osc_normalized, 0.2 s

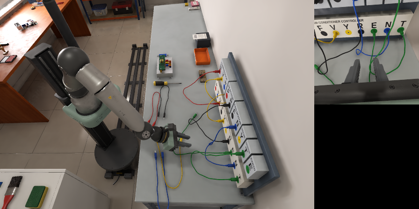R 678 50 967, 69 45 -57, 55 -83 1, 29. Base. Camera 809 -284 1710, -39 48 -79, 84 53 -10

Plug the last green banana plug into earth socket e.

[-0.264, 0.125, 0.004, 0.006, 0.008, 0.126, 0.48, 0.000, 0.000, 0.000]
